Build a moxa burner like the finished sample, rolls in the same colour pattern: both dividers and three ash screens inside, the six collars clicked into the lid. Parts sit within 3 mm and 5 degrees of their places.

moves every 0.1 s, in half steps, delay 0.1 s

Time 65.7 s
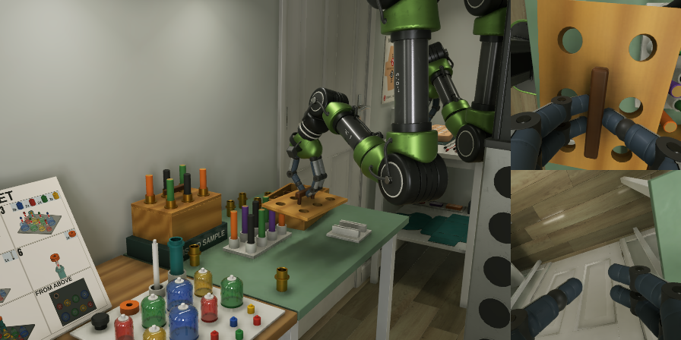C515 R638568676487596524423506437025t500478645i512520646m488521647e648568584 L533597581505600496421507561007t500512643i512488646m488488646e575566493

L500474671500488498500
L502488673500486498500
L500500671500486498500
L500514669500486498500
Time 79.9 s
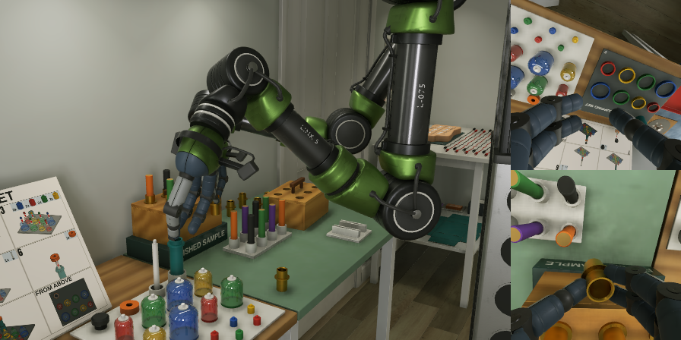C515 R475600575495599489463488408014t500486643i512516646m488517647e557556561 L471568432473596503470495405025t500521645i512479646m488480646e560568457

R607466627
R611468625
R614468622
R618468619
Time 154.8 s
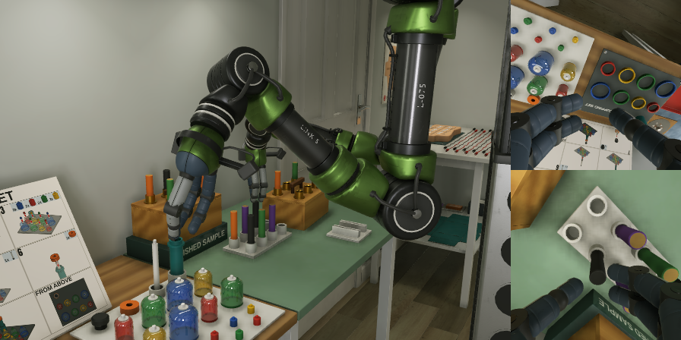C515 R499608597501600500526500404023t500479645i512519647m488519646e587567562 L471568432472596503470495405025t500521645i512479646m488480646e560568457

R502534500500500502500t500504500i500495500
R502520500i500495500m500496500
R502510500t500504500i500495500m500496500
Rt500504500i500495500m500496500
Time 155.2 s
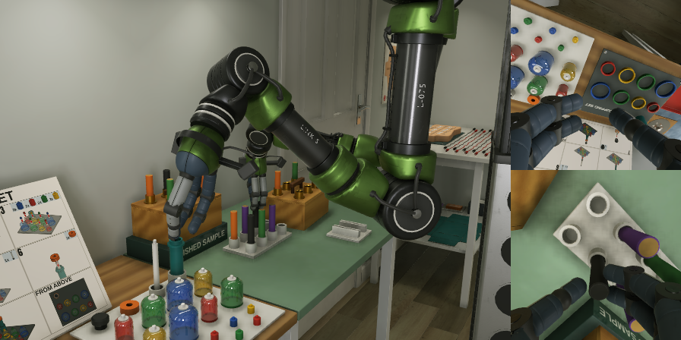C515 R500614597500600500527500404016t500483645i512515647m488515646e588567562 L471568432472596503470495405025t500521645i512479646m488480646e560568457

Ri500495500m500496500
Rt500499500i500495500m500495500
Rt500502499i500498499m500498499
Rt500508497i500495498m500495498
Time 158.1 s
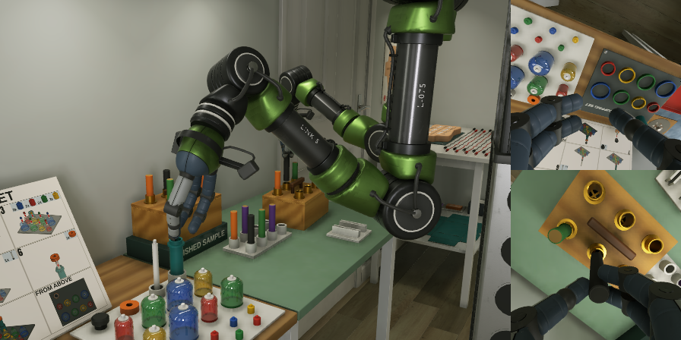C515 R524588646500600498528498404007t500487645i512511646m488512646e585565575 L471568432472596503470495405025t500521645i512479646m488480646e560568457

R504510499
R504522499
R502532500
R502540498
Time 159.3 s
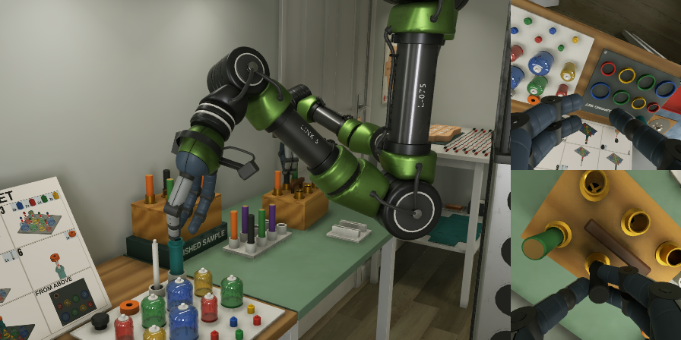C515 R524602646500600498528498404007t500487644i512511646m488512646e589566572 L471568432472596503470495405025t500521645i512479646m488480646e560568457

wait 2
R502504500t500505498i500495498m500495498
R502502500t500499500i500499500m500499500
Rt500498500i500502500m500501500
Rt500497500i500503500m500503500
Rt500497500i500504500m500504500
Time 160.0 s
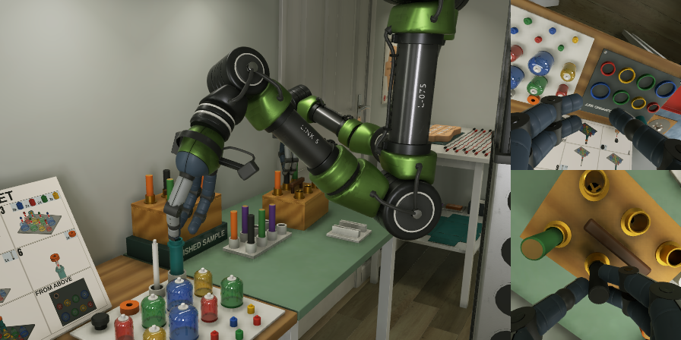C515 R524602646500600498528498404010t500486645i512511647m488513646e589566572 L471568432473596503470495405025t500521645i512479646m488480646e560568457

Rt500497500i500504500m500504500
Rt500499500
Rt500499500i500504500
Rt500499500
Rt500498501m500501500
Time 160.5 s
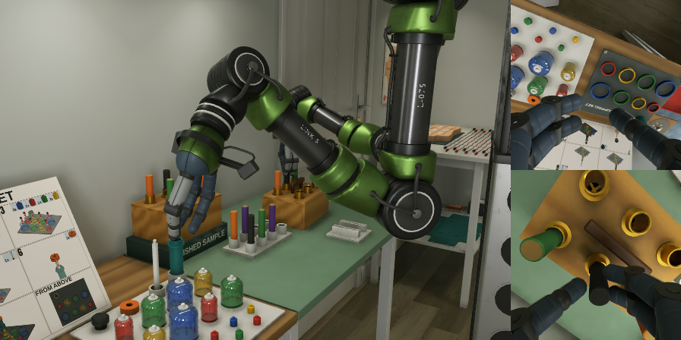C515 R524602646500600498528498404017t500483645i512516647m488517646e589566572 L471568432472596503470495405025t500521645i512479646m488480646e560568457

R502490498
R502472498
R501450496
R501430494
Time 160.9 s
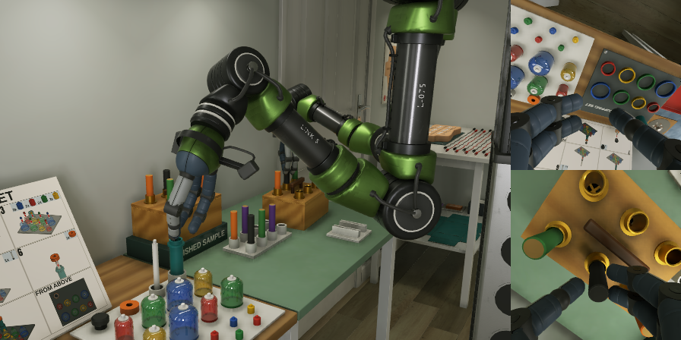C515 R524600646500600498528498404021t500481646i512519647m488518646e589566572 L471568432472596503470495405025t500521645i512479646m488480646e560568457

R494430471500498500500t500499500i500501500m500501500
R480446433500496500500
R468470394500494500500
R461492367502492500500
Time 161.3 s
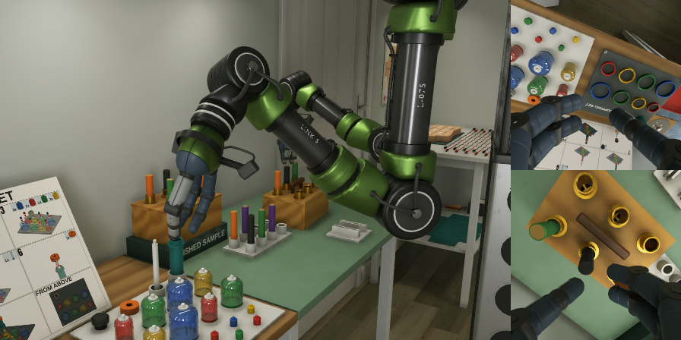C515 R523591643500600498528498404022t500480646i512519647m488519646e587566572 L471568432472596503470495405025t500521645i512479646m488480646e560568457

R458506353502492500500
R455518348500492500500
R455526348500492500500
R455532350500492500500
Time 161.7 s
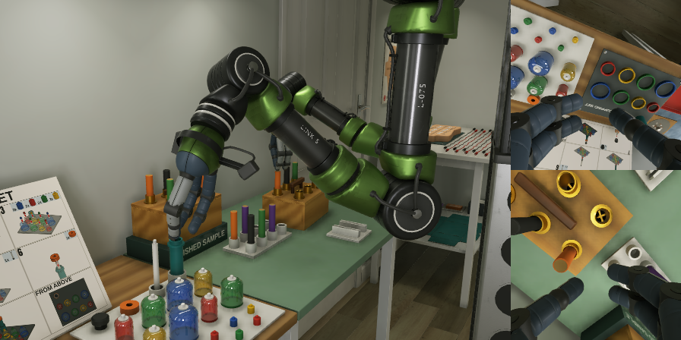C515 R516591619501600499533499406023t500480646i512519647m488519646e591567565 L471568432472596503470495405025t500521645i512479646m488480646e560568457

R456538352500492502500
R458542353
R460544361500494502500
R465542377500494500500
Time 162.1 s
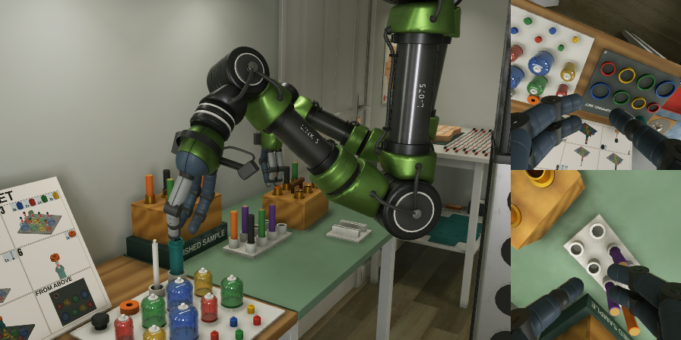C515 R509597596500600500536500407023t500480646i512519647m488519646e595568560 L471568432473596503470495405025t500521645i512479646m488480646e560568457

R472540402498494500500
R482538430
R490532459
R496520480
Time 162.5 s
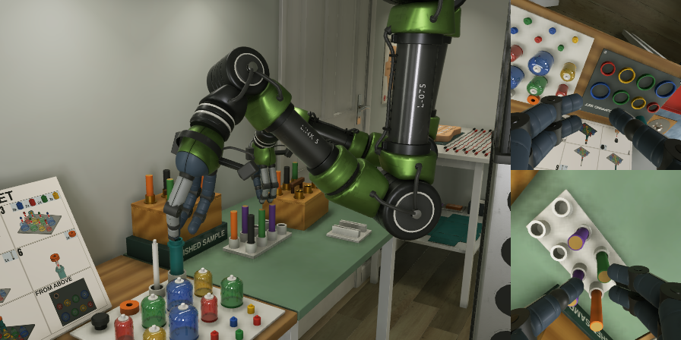C515 R504604581500600500539500408023t500480646i512519647m488519646e595568559 L471568432473596503470495405025t500521645i512479646m488480646e560568457

hold
hold
hold
hold
R500516500
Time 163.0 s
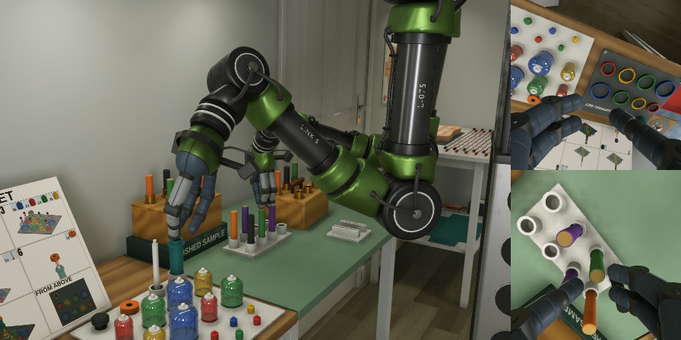C515 R504606579500600499539499408023t500480646i512519647m488519646e595568559 L471568432472596503470495405025t500521645i512479646m488480646e560568457

R500534500
R500546500
R502546500t500505500i500496500m500496500
R502534500i500495500
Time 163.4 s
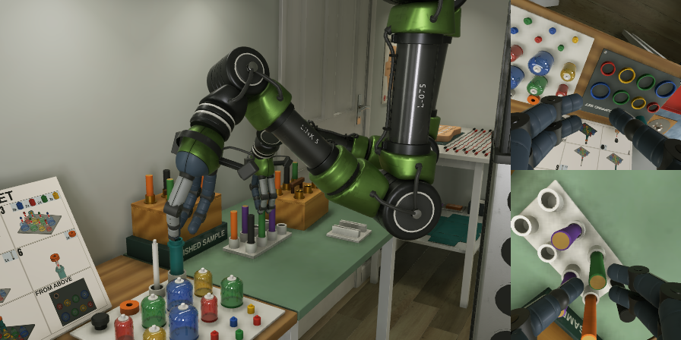C515 R503610579500600499539499408023t500480646i512519647m488519646e595568559 L471568432473596503470495405025t500521645i512479646m488480646e560568457

Rt500505500i500495500m500496500
Rt500506500i500495500m500495500
Rt500505500i500495500
Rt500506500i500495500m500496500
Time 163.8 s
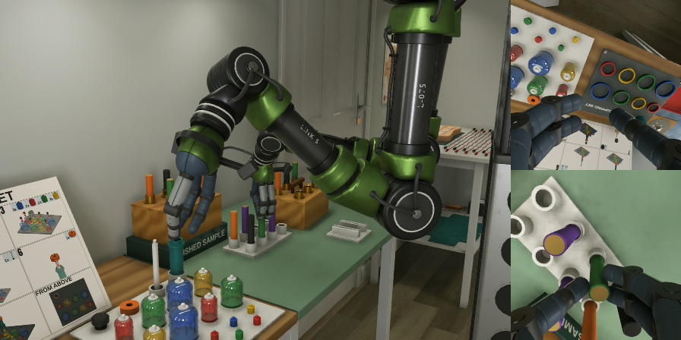C515 R503614579500600499539499408011t500486646i512514647m488514646e596568559 L471568432472596503470495405025t500521645i512479646m488480646e560568457

Rt500503499i500498499m500499500
Rt500508496i500494497m500495498
Rt500513493i500490495m500491496
R502498500t500514493i500488495m500489495
R502480500
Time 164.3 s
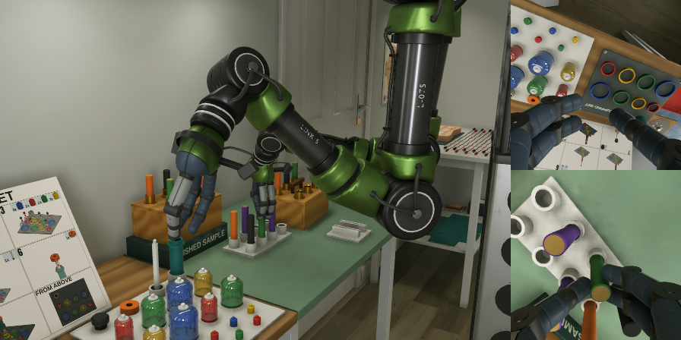C515 R503614579500600499539499408008t500488645i512513647m488513647e596568559 L471568432473596503470495405025t500521645i512479646m488480646e560568457

R502458500
R502434502
R502416502
R502402502
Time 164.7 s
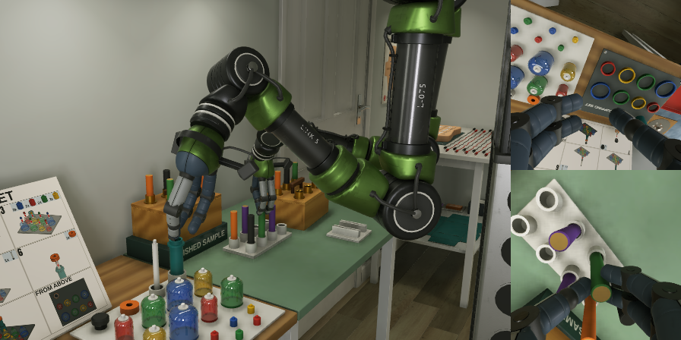C515 R503609579500600499539499408007t500489645i512513646m488513646e595568559 L471568432472596503470495405025t500521645i512479646m488480646e560568457

R505392503
R513388516
R526392536
R547414570
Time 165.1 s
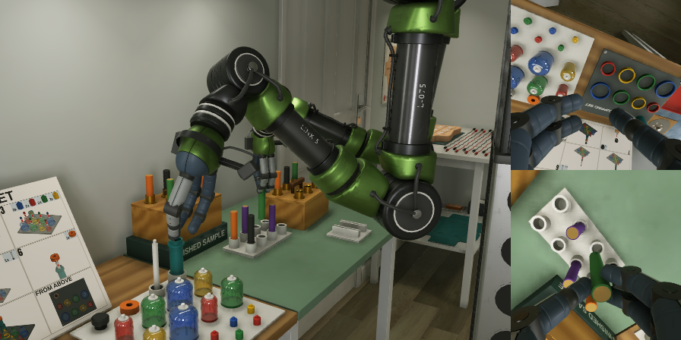C515 R504594579500600499539500408007t500489645i512513647m488513646e592567559 L471568432473596503470495405025t500521645i512479646m488480646e560568457

R567440601498498498500
R582466622
R590482633
R590498635
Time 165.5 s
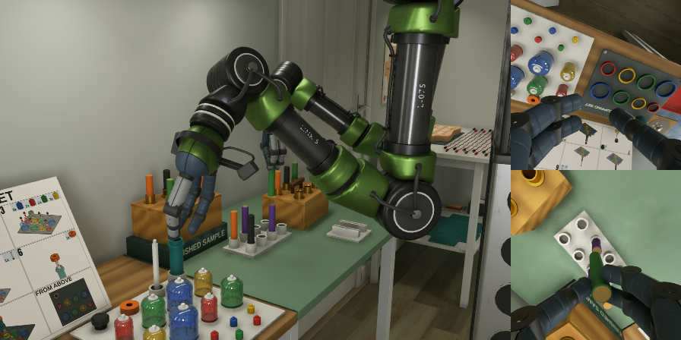C515 R512582592500600498540498408007t500489645i512513647m488513646e593567561 L471568432473596503470495405025t500521645i512479646m488480646e560568457

R588508631500500498500
R581516618
R570520602500500498500
R552526577500498500500
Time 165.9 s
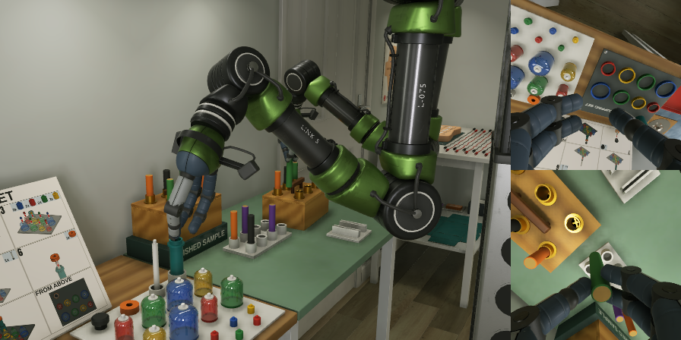C515 R525583613501600497540497408007t500489645i512513647m488513646e597568561 L472568432472596503470495405025t500521645i512479646m488480646e560568457

R535528552
R522522528500500500500
hold
hold
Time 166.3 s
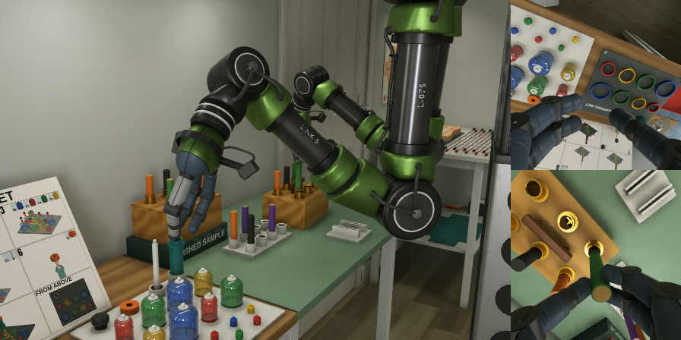C515 R531587623501600497541496409007t500489645i512513647m488513646e599568561 L471568432472596503470495405025t500521645i512479646m488480646e560568457

Rt500512495i500488495m500489496
hold
hold
R500504502498500500500
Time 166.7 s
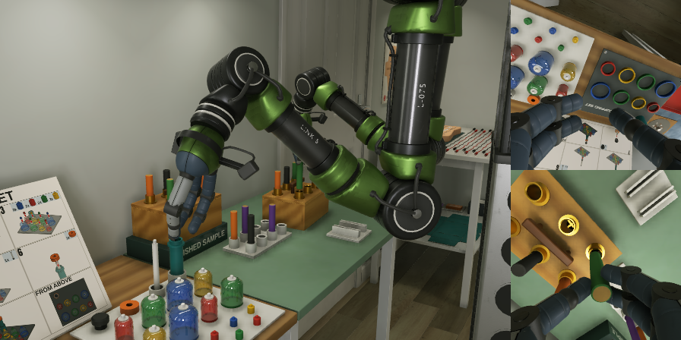C515 R532588623501600497540496408007t500489645i512513646m488513646e599568560 L471568432472596503470495405025t500521645i512479646m488480646e560568457

R501512504494500499500
R501522504
R502532502
R502540500
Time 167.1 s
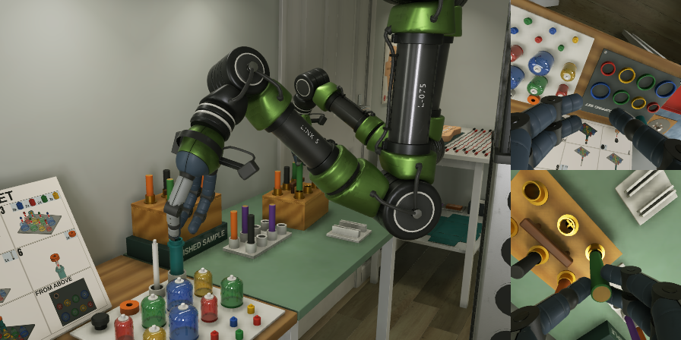C515 R532589624502600494540494409007t500489645i512513646m488513646e599568561 L471568432472596503470495405025t500521645i512479646m488480646e560568457

R502546500
R504550499
R502552500
R502548500
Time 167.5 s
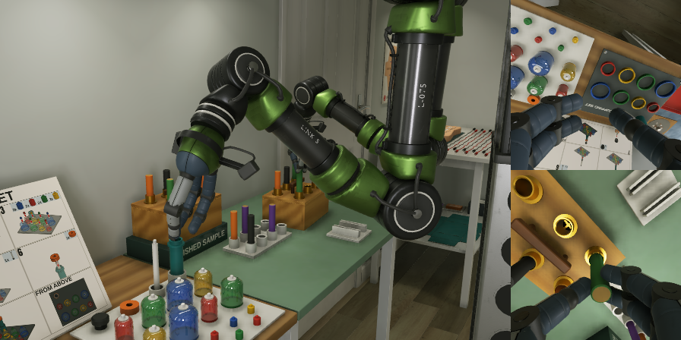C515 R532595624502600494540494409007t500489645i512513646m488513646e600568560 L472568432472596503470495405025t500521645i512479646m488480646e560568457

R502540500
R504528499
hold
hold
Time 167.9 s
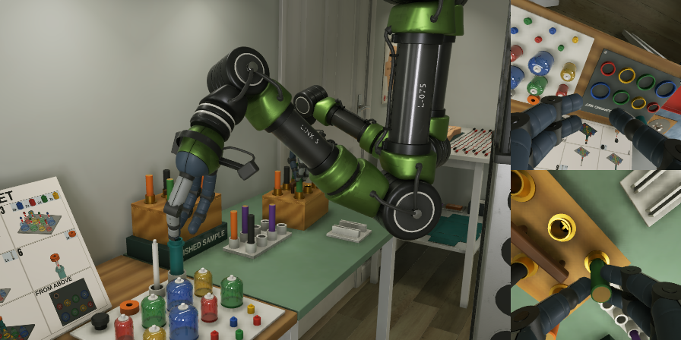C515 R532601624502600494540494409007t500489645i512513646m488513646e602568559 L471568432473596503470495405025t500521645i512479646m488480646e560568457

hold
R502502500t500508497i500491497m500492497
R502500500t500503499i500497499m500497499
Rt500499500i500501500m500501500
Rt500498500i500502500m500502500
Rt500497500i500503500m500503500
Rt500496500i500504500m500504500
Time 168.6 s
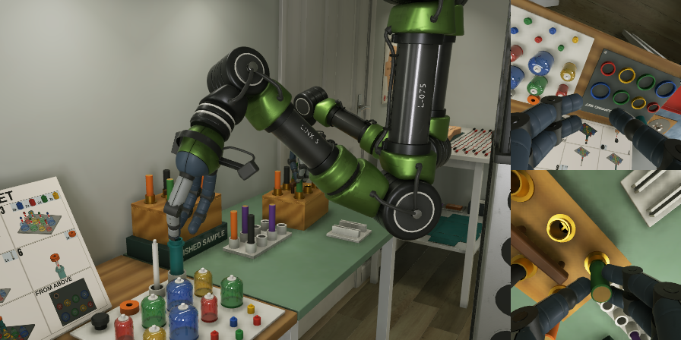C515 R532602624502600494540494409010t500487645i512515647m488514646e602568558 L471568432473596503470495405025t500521645i512479646m488480646e560568457

Ri500504500m500504500
hold
R502494500t500497500i500501500m500501500
R504478497
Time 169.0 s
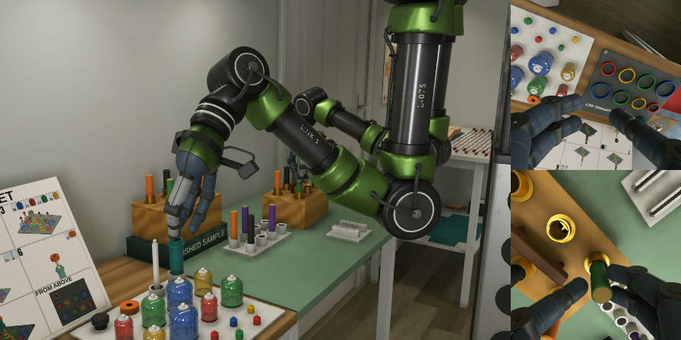C515 R532602624502600494540494409018t500484645i512519647m488518646e602568558 L471568432472596503470495405025t500521645i512479646m488480646e560568457

R502456498
R501428496t500498500
R493412487500498500500t500498500i500501500m500501500
R472430453500496500500
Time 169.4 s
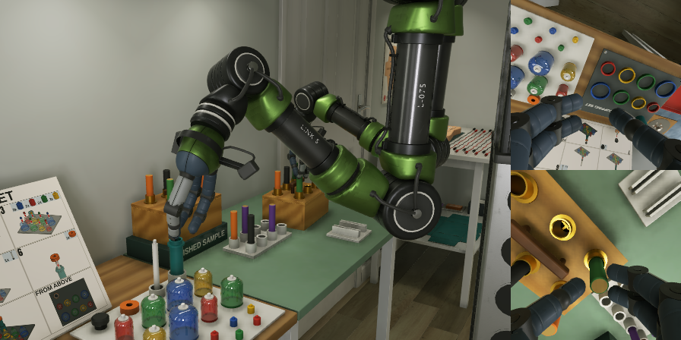C515 R532597624502600494540494409021t500481645i512519647m488518646e601568559 L471568432472596503470495405025t500521645i512479646m488480646e560568457

R448462415502494502500
R427502382502492502500
R415526364504492501500
R410542357504492501500
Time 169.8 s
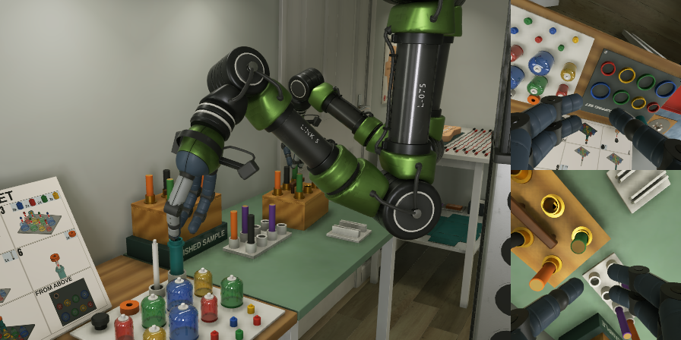C515 R525589614501600495542495410023t500480645i512520647m488519646e599568560 L471568432472596503470495405025t500521645i512479646m488480646e560568457

R408546355505492503500
R407550353503492504500
R410548355503490504500
R415546364503492504500
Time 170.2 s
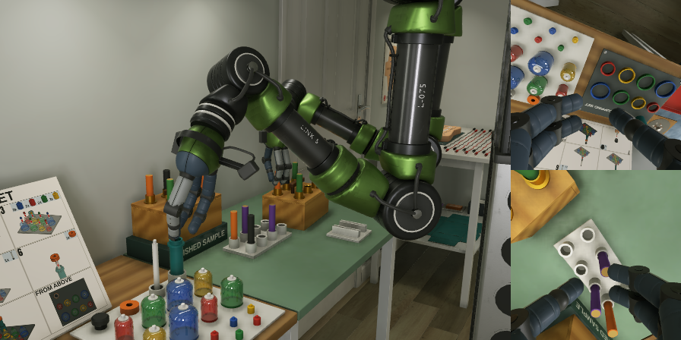C515 R511595592501600498546498411023t500480645i512520647m488519646e598568559 L471568432473596503470495405025t500521645i512479646m488480646e560568457

R425540380503492504500
R445538407
R463534436500496502500
R480526463
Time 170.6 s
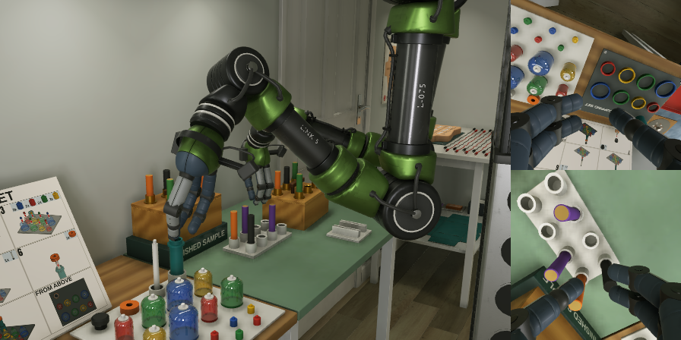C515 R499602573500600500550500413023t500480645i512520647m488519646e591567558 L471568432473596503470495405025t500521645i512479646m488480646e560568457

hold
hold
hold
hold
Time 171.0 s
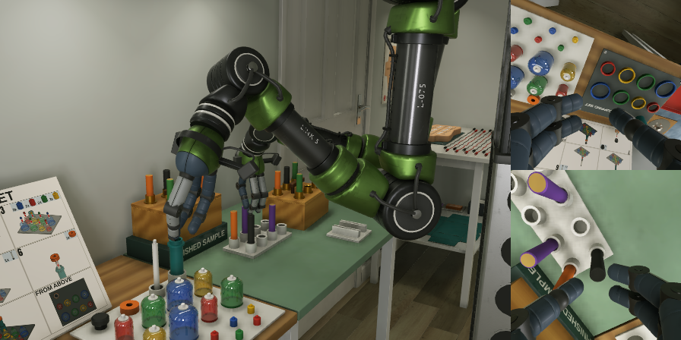C515 R496606568500600500551500414023t500480645i512520647m488519646e590567558 L471568432472596503470495405025t500521645i512479646m488480646e560568457

R502516502
R502534502
R502544502
R502544502t500503500i500496500m500496500
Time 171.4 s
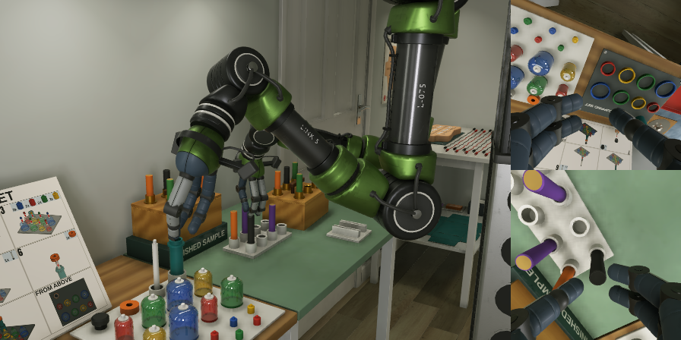C515 R496609568500600500551500414023t500480645i512520647m488519646e590567558 L471568432473596503470495405025t500521645i512479646m488480646e560568457

R502532500500500500500t500504500i500495500m500495500
R502520500i500495500
R502510500t500504500i500495500m500495500
Rt500504500i500495500m500495500
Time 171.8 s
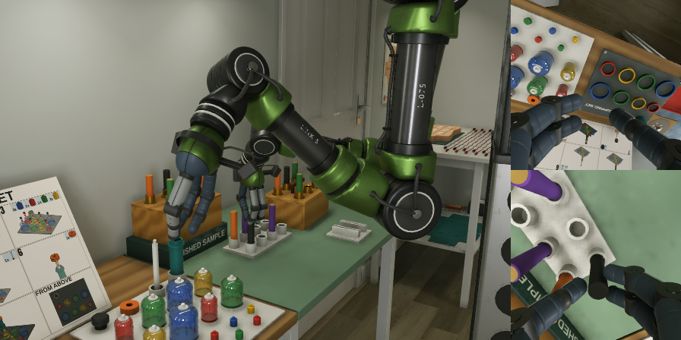C515 R496614568500600500551500414015t500483645i512515647m488515646e591567558 L471568432472596503470495405025t500521645i512479646m488480646e560568457

Rt500504500i500495500m500495500
Rt500499500i500499500m500495500
Rt500502499i500497499m500498499
Rt500508497i500494497m500495498
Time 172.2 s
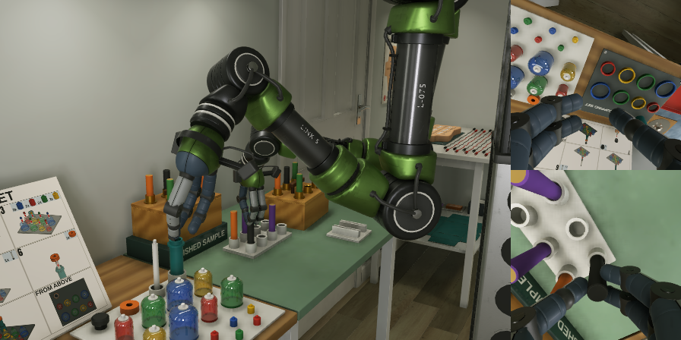C515 R496614568500600500551500414011t500484646i512513647m488511647e591567558 L471568432472596503470495405025t500521645i512479646m488480646e560568457

R502496500t500511496i500492497m500495497
R502478500
R502454502i500492497m500494497
R502428502
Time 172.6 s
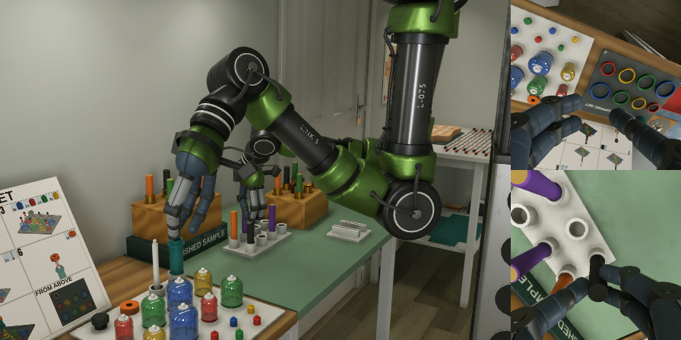C515 R496613568500600500551500414008t500486645i512512647m488511646e591567558 L471568432473596503470495405025t500521645i512479646m488480646e560568457

R507410507m500493498
R520396527500502500500t500510496
R535388552500506498500i500491496m500493497
R553390581500508498500t500511496i500490496m500492497
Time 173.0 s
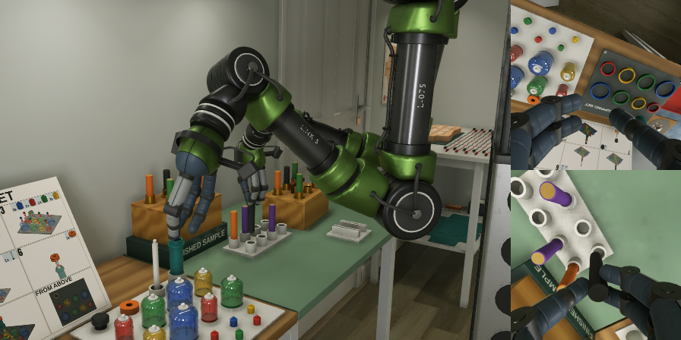C515 R497599570500600500550500414008t500487645i512512647m488511646e589567558 L471568432473596503470495405025t500521645i512479646m488480646e560568457

R568398603500510498500t500512495i500489496m500491496
R579410617498512498500
R583420626500514498500m500491496
R585428630500514498500
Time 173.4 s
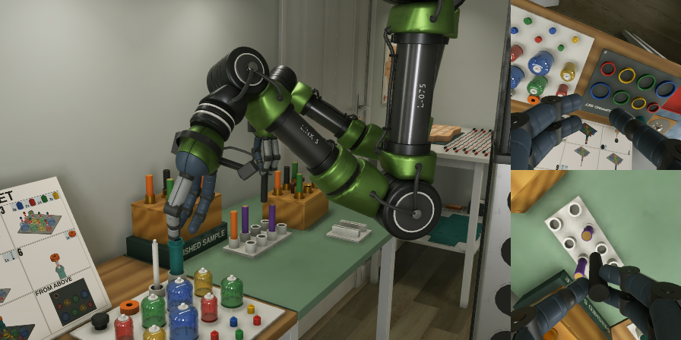C515 R507584585500600499546499411007t500487645i512512647m488510646e590567560 L471568432473596503470495405025t500521645i512479646m488480646e560568457

R586438634500514500500
R588448635500514498500
R591458639500514498500
R594472640500514498500
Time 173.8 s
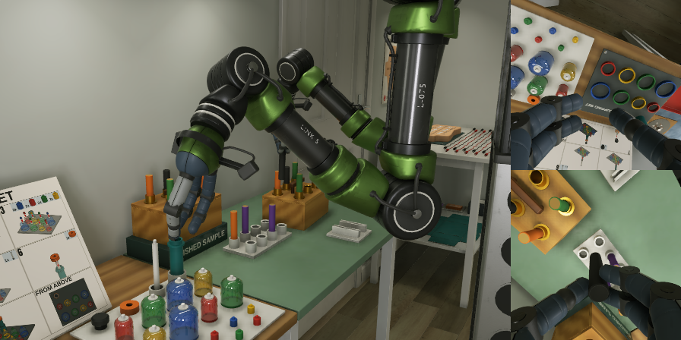C515 R520574606501600498539498408007t500487645i512512647m488510646e591567563 L471568432472596503470495405025t500521645i512479646m488480646e560568457

R594486640500514498500
R588508635500514500500
R579530621500514500500
R561558590
